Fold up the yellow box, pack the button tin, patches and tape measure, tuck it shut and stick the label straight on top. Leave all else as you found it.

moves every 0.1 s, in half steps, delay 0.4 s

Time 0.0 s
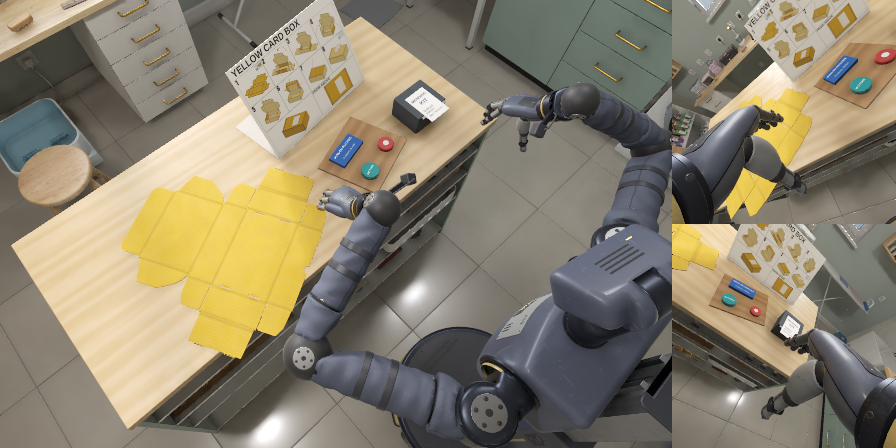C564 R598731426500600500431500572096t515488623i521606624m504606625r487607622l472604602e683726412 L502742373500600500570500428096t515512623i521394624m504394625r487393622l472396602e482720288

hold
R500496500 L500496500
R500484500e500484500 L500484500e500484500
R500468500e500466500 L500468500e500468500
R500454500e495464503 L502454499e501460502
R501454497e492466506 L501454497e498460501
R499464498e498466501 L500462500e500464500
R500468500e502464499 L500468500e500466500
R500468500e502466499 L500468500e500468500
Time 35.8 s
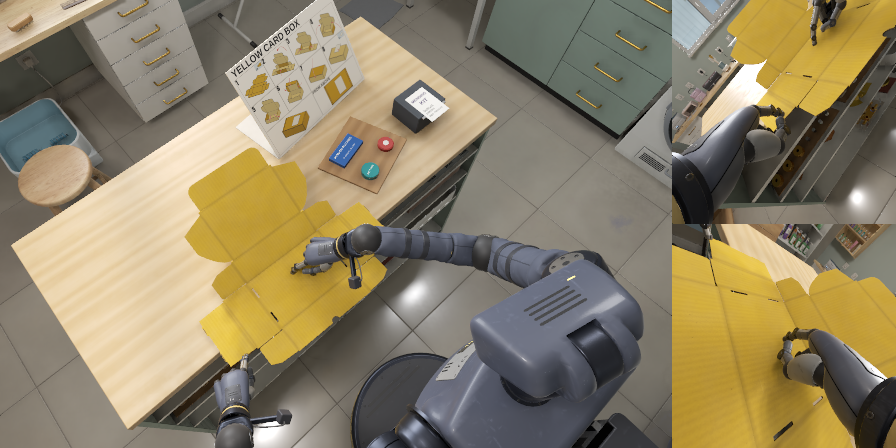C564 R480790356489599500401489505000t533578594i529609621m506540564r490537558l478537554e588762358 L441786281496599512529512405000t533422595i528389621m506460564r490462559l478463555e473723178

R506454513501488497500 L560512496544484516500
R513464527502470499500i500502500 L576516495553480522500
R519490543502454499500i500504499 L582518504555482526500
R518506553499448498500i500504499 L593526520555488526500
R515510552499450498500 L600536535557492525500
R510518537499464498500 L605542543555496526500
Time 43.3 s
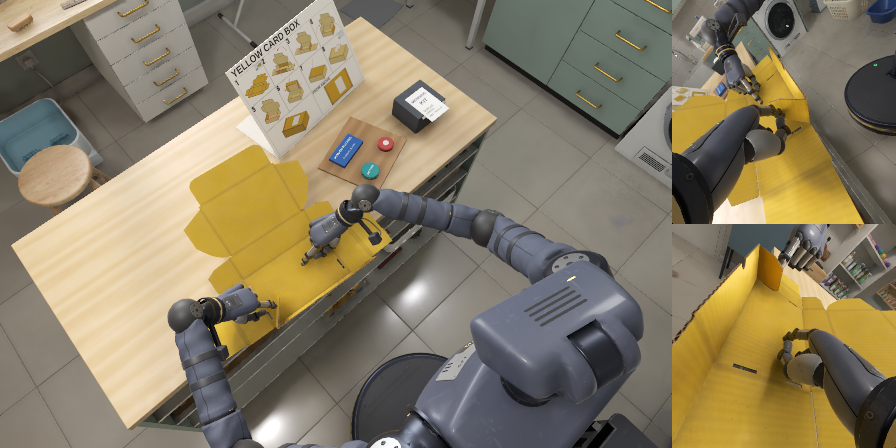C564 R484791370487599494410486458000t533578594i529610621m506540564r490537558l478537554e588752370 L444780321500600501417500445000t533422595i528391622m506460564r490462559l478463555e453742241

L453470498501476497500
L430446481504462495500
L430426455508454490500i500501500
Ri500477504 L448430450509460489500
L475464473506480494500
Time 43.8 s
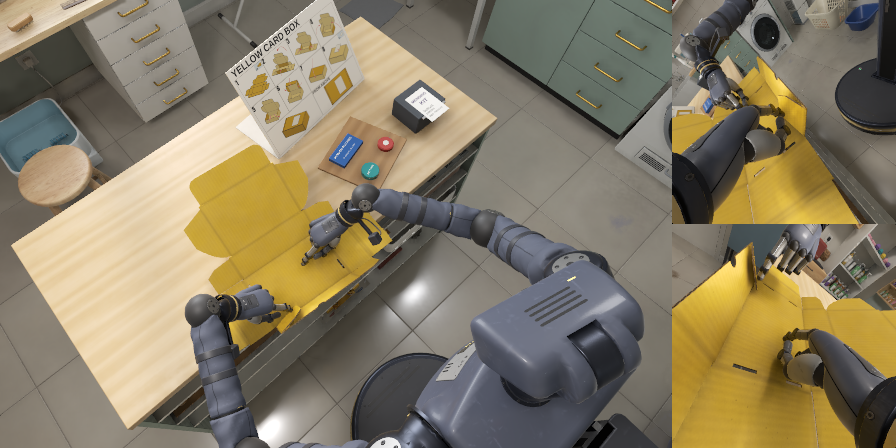C564 R484791370487599494410486458000t533578594i529610621m506540564r490537558l478537554e588752370 L446780321500600501416501446000t533422595i529389621m506460564r490462559l478463555e454743240

hold
L501502504
Ri500477505
Ri500476505
hold
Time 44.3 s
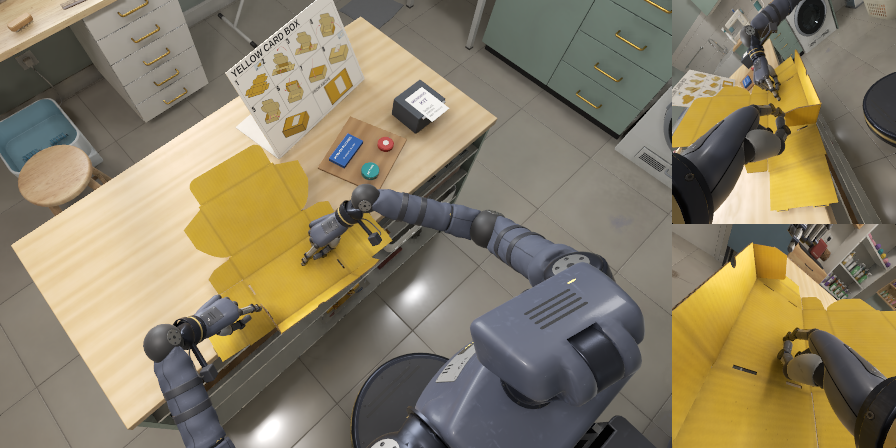C564 R484791370488599494410486458000t533578594i529609621m506540564r490537558l478537554e588752370 L435767313506600507433509426000t533422595i529390621m506460564r490462559l478463555e452739228

L501502502
hold
hold
Ri500475506
hold
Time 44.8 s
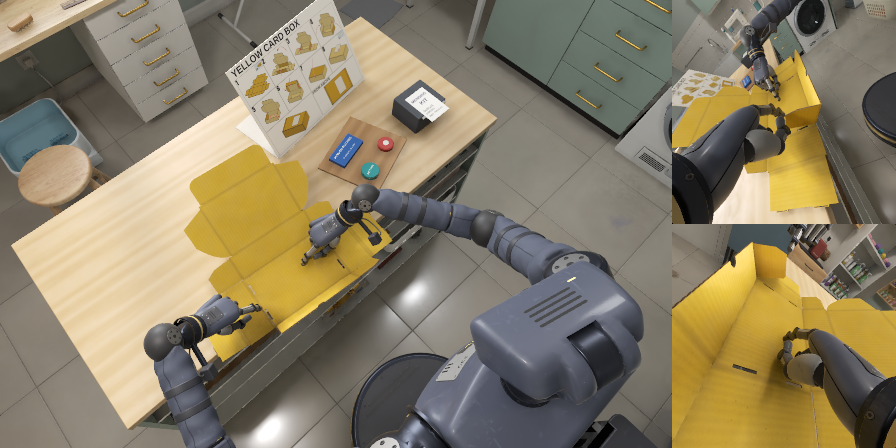C564 R484791370488599494410486458000t533578594i529610621m506540564r490537558l478537554e588752370 L436767313506600507433509426000t533422595i529390621m506460564r490462559l478463555e452739228

Ri500476506 L501500502
R513528498 L502500499 B501500500
R516530495 L505502497 B503500500
R519530490 L506502494 B506500500
R523530487i500477505 L509502492 B508500500
R523530485 L511502488 B510500500
R527530482 L514500486 B512500499
R529530478 L515500483 B513500499
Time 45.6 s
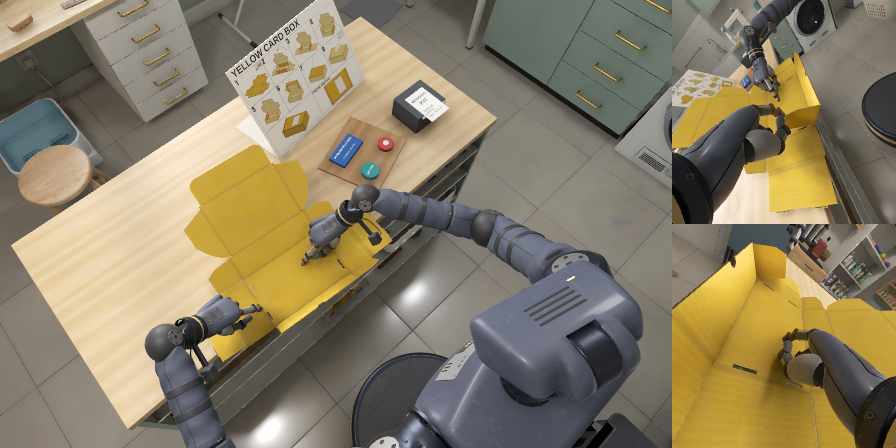C564 R484791370487599494410486458000t533578594i529609622m506540564r490537558l478537554e588753371 L436767312506600507433509426000t533422595i529390621m506460564r490462559l478463555e451739228

R532530479i500478504 L518502483 B514500499
R531530477 L520502480 B515500500
R531528477 L519500478 B515500500
R531528477i500477505 L518502481 B515500500
R531528477 L517502482 B514500499
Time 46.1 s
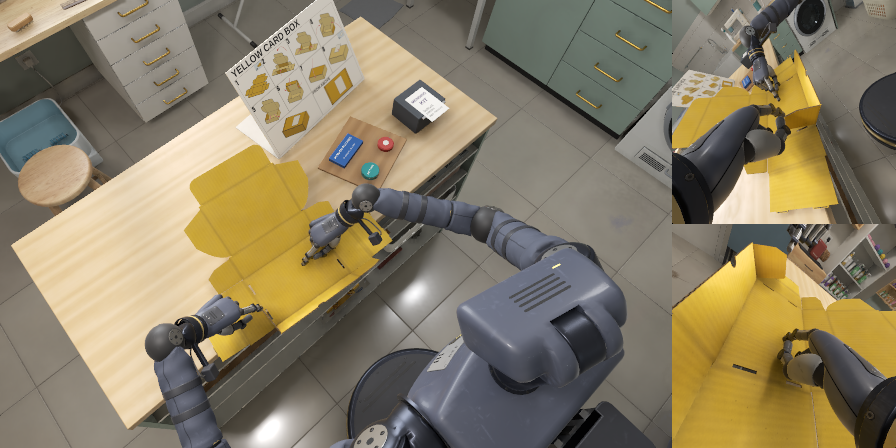C564 R484791370487599494410486458000t533578594i529610622m506540564r490537558l478537554e589755375 L436767313505600507433509426000t533422595i529390621m506460564r490462559l478463555e448739226

R530528480 L515500483 B513500500
R527528482 L516500485 B512500500
R525528483 L514500486 B511500500
R523528487i499477505 L511502491 B509500500
R519528490 L507502493 B506500500
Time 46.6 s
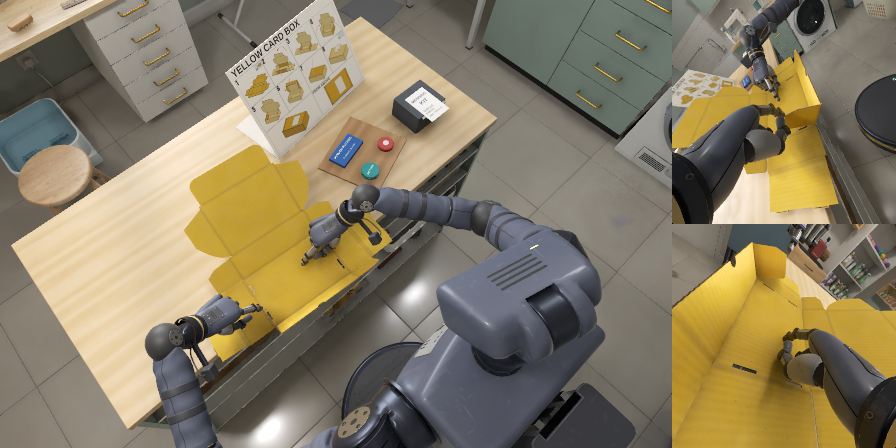C564 R484791370487599494410486458000t533578594i529610621m506540564r490537558l478537554e589756380 L436767313505600507433509426000t533422595i529390621m506460564r490462559l478463555e445738224

R516528495 L504500495 B503500500
hold
hold
hold
hold
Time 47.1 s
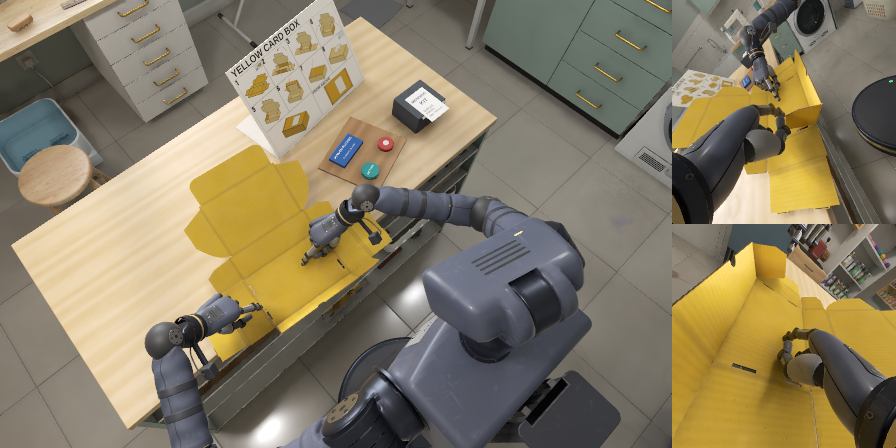C564 R484791370487599493410486458000t533578594i530610621m506540564r490537558l478537554e589757382 L436767313506600507433509426000t533422595i529390621m506460564r490462559l478463555e443737224

R499502503500500500500i499476505 L479502494502494499500
R499504503 L453506488504486495500
R501510502i498481503 L425522495507470493500
L403542506508454494500
Ri497488502 L400560523509444496500
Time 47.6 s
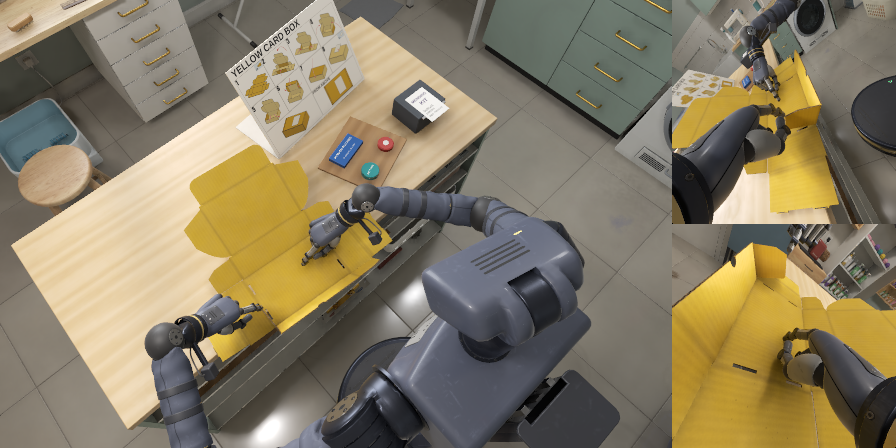C564 R484790370485599492411483458000t533578594i530603623m506540564r490537558l478537554e590757382 L434767312506600508434509425000t533422595i529390621m506460564r490462559l478463555e443737223

Ri497489502 L407568537508442497500
Ri497491502 L431568536506454498500
Ri498493501 L454560525504468499500
Ri498494501 L477552513501482502500
Ri498496501 L493544504
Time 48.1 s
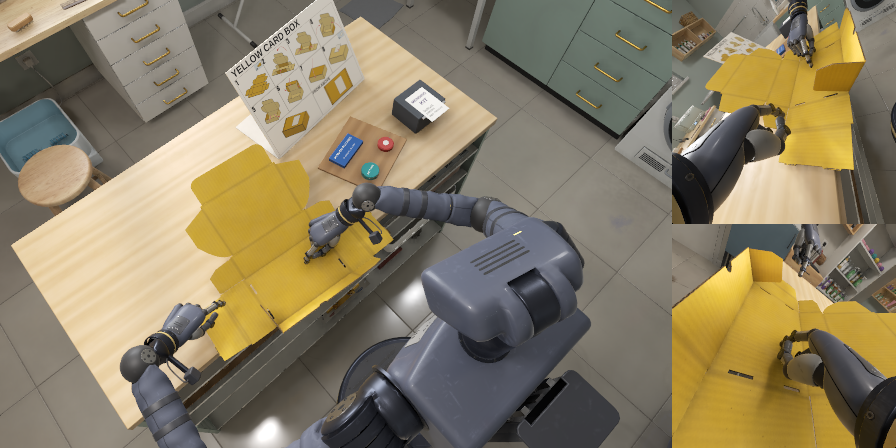C564 R484790370485598492411483458000t533578594i529598625m506540564r490537558l478537554e589757382 L410779316506598518471519406000t533422595i529390621m506460564r490462559l478463555e446742225

Ri498497501 L504532495501498502500
Ri498498501 L510518486
Ri498499500 L513508480
Ri498500500 L512504475i500501501
Ri498501500 L513504472i501502501
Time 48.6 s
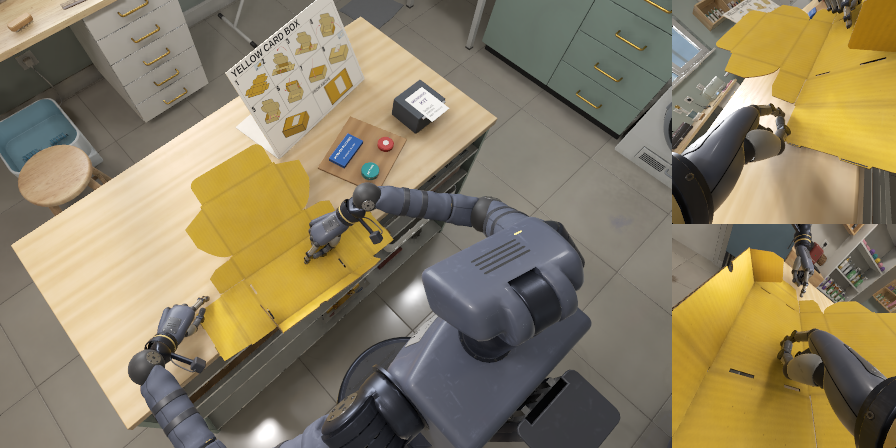C564 R484790370485599492411483458000t533578594i528600625m506540564r490537558l478537554e590757382 L404792319503598520486521403000t533422595i529390621m506460564r490462559l478463555e449747228

Ri499501500 L512502475
Ri499501500 L507494488i502504502
Ri499501499 L498486501
Ri499502499 L493488504i501503501
R498510501i500504499 Li499500500
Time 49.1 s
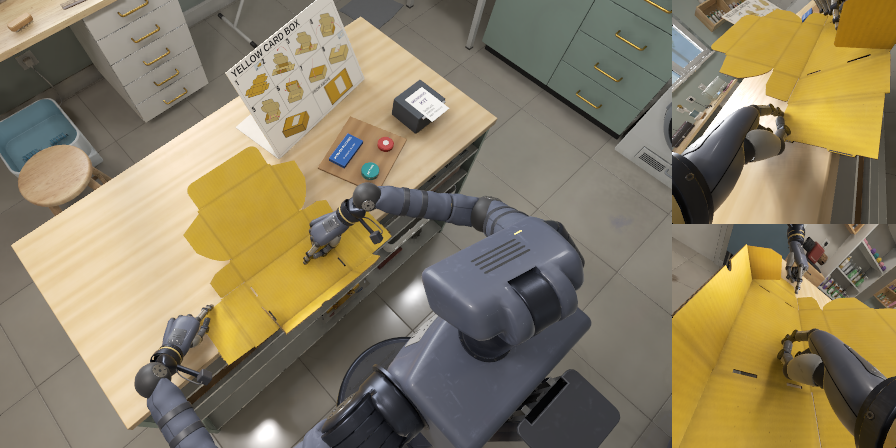C564 R484790370485599492411483458000t533578594i528604624m506540564r490537558l478537554e590757382 L408792312503598521487521403000t533422595i528387620m506460564r490462559l478463555e452747221

Ri500504499
Ri500504499
Ri500502499
R500510500 L490502514506508498500
R500518500 L472502540520526494500
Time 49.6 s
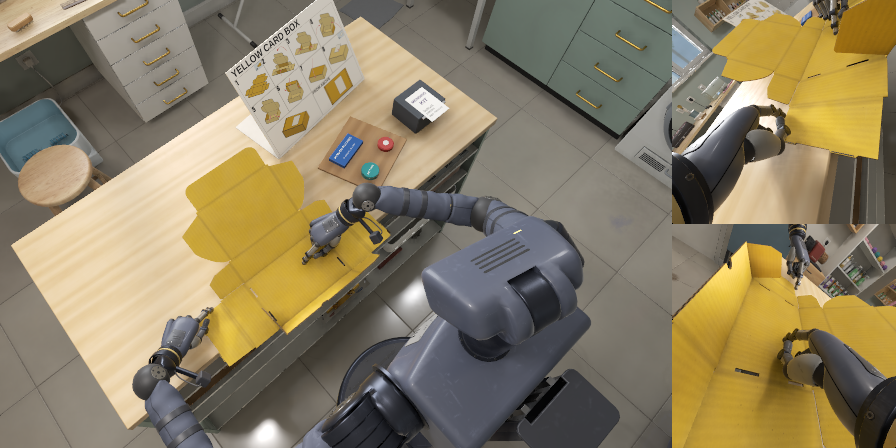C564 R484791370486599493411484458000t533578594i528609622m506540564r490537558l478537554e589757382 L408790312503598521486521403000t533422595i529391622m506460564r490462559l478463555e451746220

R500526500 L462504561528538491500
R498526501i501498501 L468508567528536491500
R500526500i501497501 L477514563523530492500
R501524497 L489514553517524493500
Ri499492503 L510506534508516497500
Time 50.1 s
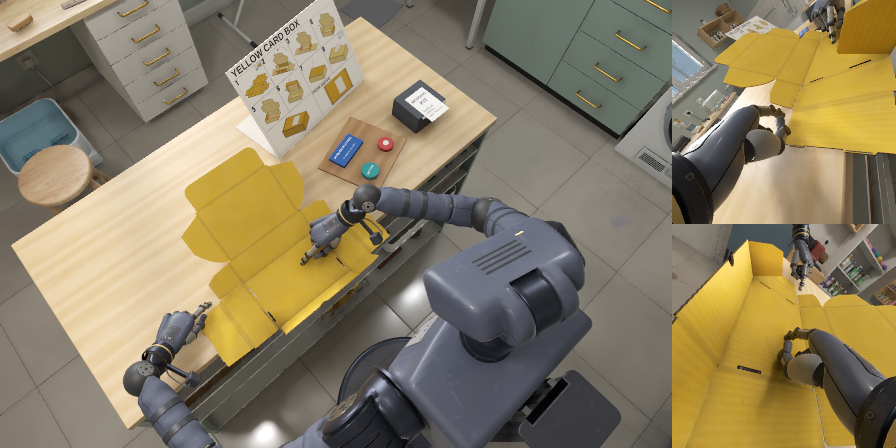C564 R484792370485599493411483458000t533578594i528614619m506540564r490537558l478537554e590757382 L403790320511594532472534410000t533422595i528391622m506460564r490462559l478463555e447748235

R501522497i499491504 L527494511500508500500i501499499
Ri499490505 L540476488496504501500i503498499
Ri499490505 L552466477491500504500i503496498
L556462480490494507500i503495498
Ri499491504 L558466486490492507500i503495498
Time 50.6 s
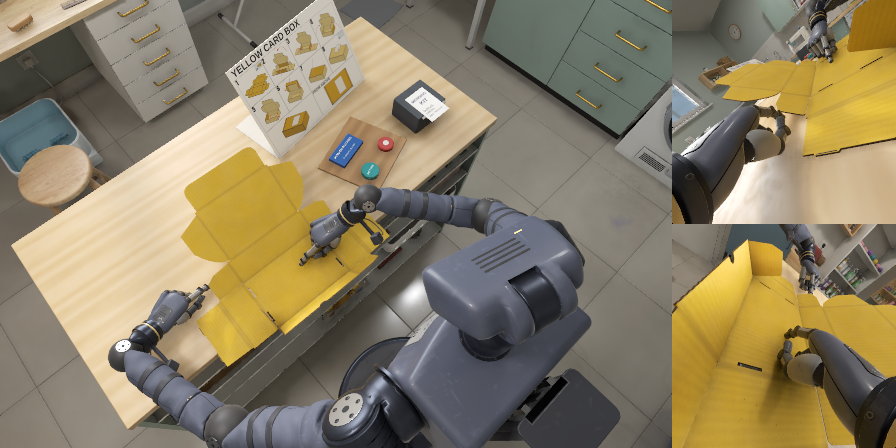C564 R484793370483598491411481458000t533578594i530615618m506540564r490537558l478537554e590758381 L403790331523588541458547423000t533422595i524396624m506460564r490462559l478463555e443747254

Ri499490504 L560474496489488505500e519498430
Ri499489505 L563480511488482503500i502497499
Ri499488505 L565492526489474502500
Ri499487505 L563504537492468503500
L555516543494464502500i500500499
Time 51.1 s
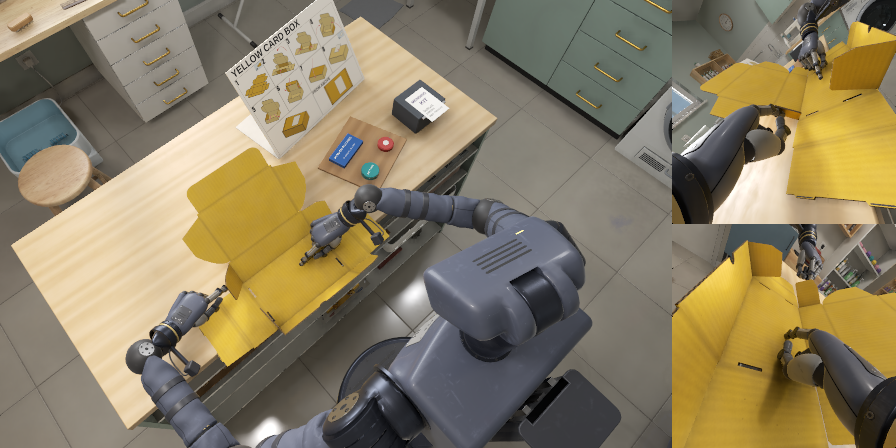C564 R484793370483598491411480458000t533578594i529615619m506540564r490537558l478537554e591758381 L419781327516593534460537416000t533422595i529390621m506460564r490462559l478463555e449749233

Ri499486505 L545528547493462500500
R502524499i499485505 L538540550493460500500i500501500
Ri498485505 L526538543493466500500
Ri498484505 L510522522496482501500i500499500
Ri498483505 L492498496500504500500i499500501
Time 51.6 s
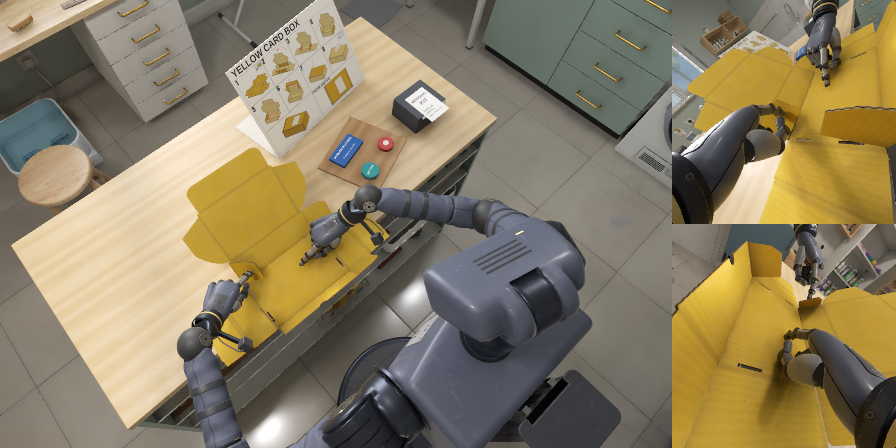C564 R484792370482598491411480458000t533578594i529614620m506540564r490537558l478537554e590758381 L435783336504596529487529405000t533422595i530389620m506460564r490462559l478463555e455753227

L472474466506528498500e468462470
Ri498482505 L452460445509544499500i499502501e456448467
L434464440509550499500i499502501e458456484
Ri498482505 L425464441504544499500e461462502
Ri499482505 L429448444496532501500e457454504
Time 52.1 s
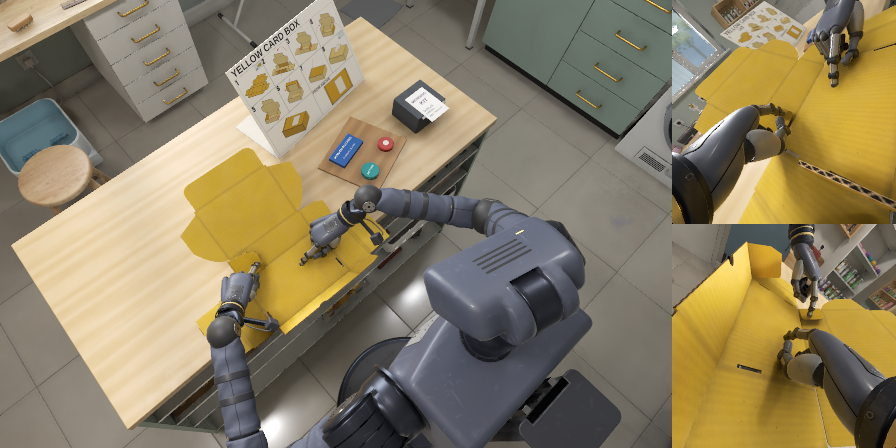C564 R484792370482598491411480458000t533578594i529612620m506540564r490537558l478537554e590758381 L436785338502596528493528404000t533422595i529388621m506460564r490462559l478463555e456754228

L445444453488520503500
L471466474489510502500
Ri498481506
hold
hold
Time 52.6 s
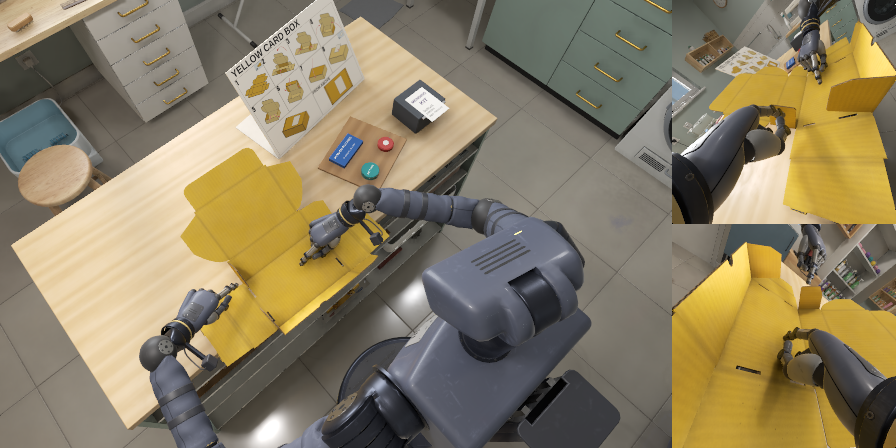C564 R483792370482598491411480458000t533578594i529611620m506540564r490537558l478537554e590758381 L420772323511596525461527412000t533422595i529390622m506460564r490462559l478463555e445742226

hold
hold
Ri498481505 L496502505
L496504508
hold
Ri498481505
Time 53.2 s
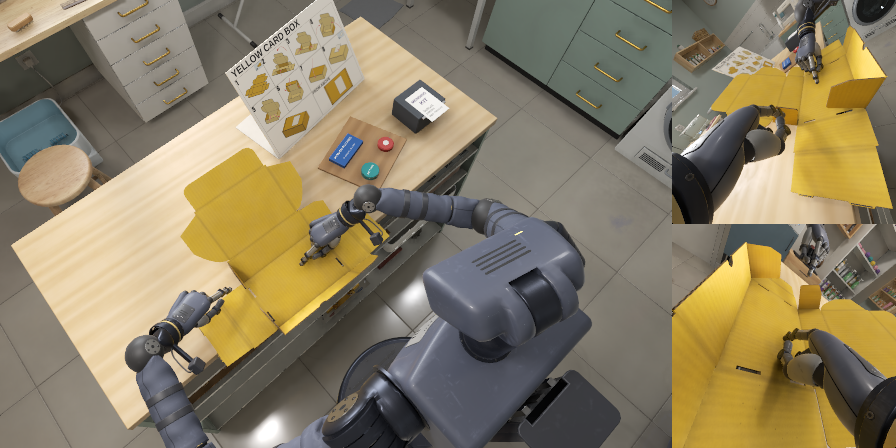C564 R483792370482598491411480458000t533578594i529611621m506540564r490537558l478537554e590758381 L419771321511597523460526412000t533422595i529390622m506460564r490462559l478463555e444741226

hold
Ri498480505 L499502498502500499500
L505512471514494496500e518494452
L512524435527488490500
L519532413533484488500
L523538408537482487500
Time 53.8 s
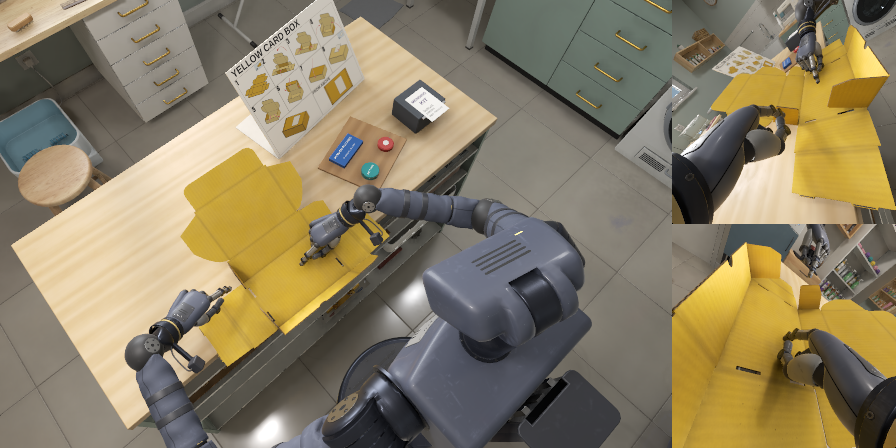C564 R483792370482598491411480458000t533578594i529611621m506540564r490537558l478537554e590758381 L419771322511597523460526412000t533422595i529390622m506460564r490462559l478463555e444741227

Ri498480504 L526544409539480486500
L534558410540478488500
L544574411544478490500
L549586418544476490500
Ri498479505 L545590430541476492500
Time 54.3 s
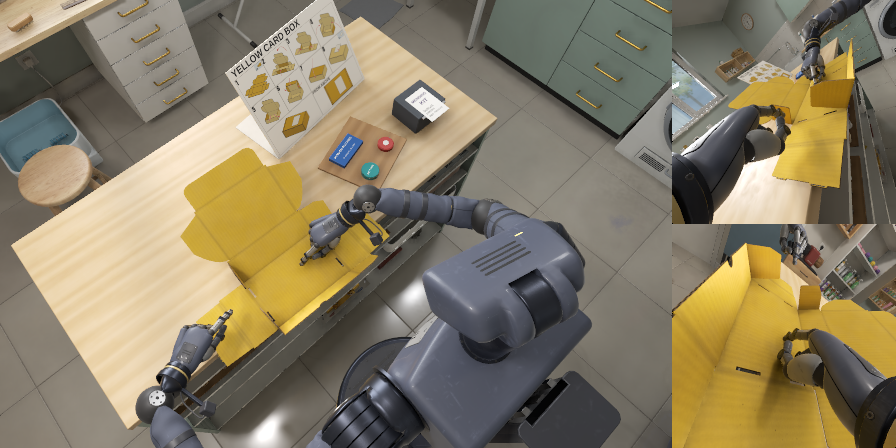C564 R483792370482598491411480458000t533578594i529610621m506540564r490537558l478537554e590758381 L424778303514585551475553419000t533422595i529390622m506460564r490462559l478463555e466747204

L528590460531482496500
L506584491519488497500e507534551
Ri498478505 L487566516512494497500e477526549
L475548531506496498500e467522548
L467526541503498501500e465514542
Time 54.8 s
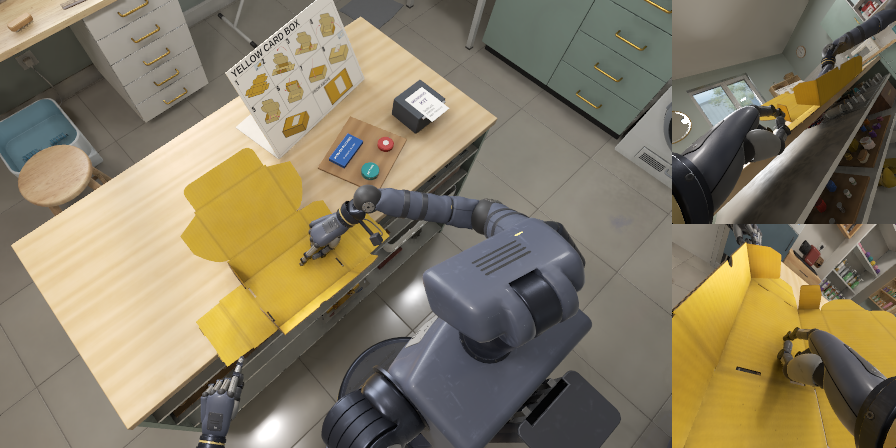C564 R483792370482598491411480459000t533578594i529610621m506540564r490537558l478537554e590758381 L435797282505558582496582443000t533422595i529390622m506460564r490462559l478463555e497762208

Ri498478506 L464506543
L470488532
L483474518497500499500
L492458510496504501500
Ri497478505 L494444506493510500500
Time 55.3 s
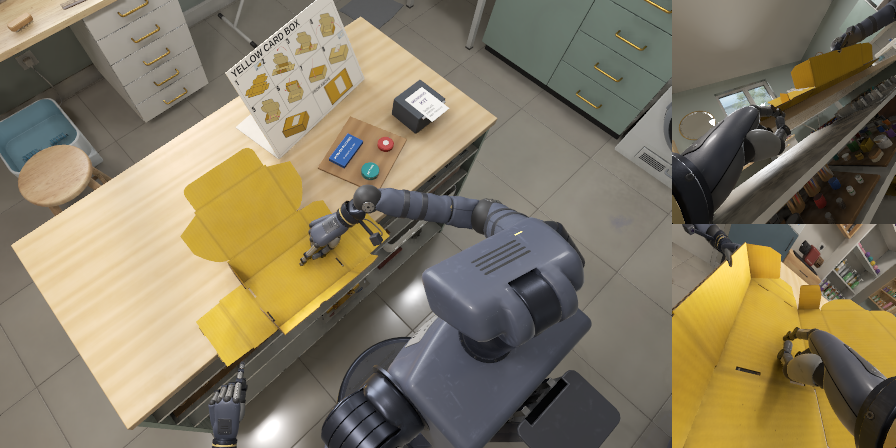C564 R483792370482598491411480459000t533578594i529610621m506540564r490537558l478537554e590758381 L430810288501549587499587451000t533422595i529390622m506460564r490462559l478463555e488767221

L497436509490514499500i500498499
L500434514488518501500e478474464
L503436522489522502500e466470470
L504440528488526503500
L504444536485528503500i501498499
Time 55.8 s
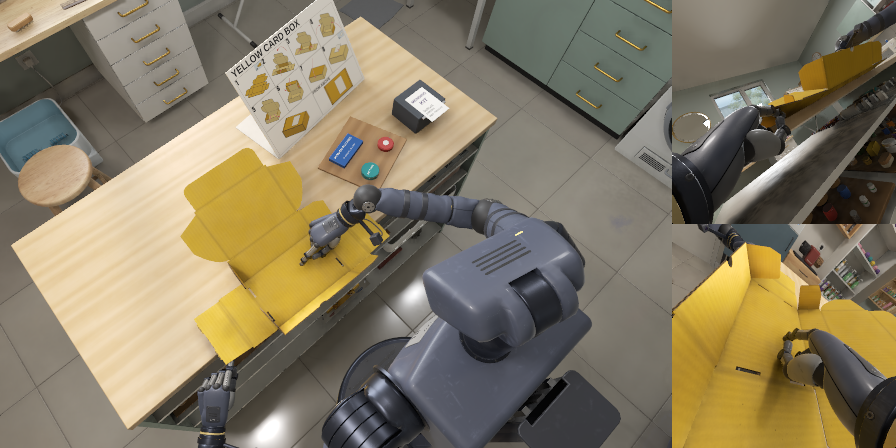C564 R483792370482598491411480459000t533578594i529610621m506540564r490537558l478537554e590758381 L426799292506553584496585447000t533422595i529391622m506460564r490462559l478463555e486764215

Ri498478505 L506446542485532503500
L508450548488536503500
L508454552489538505500
L510460556487538506500i500497498
L514466558487536509500
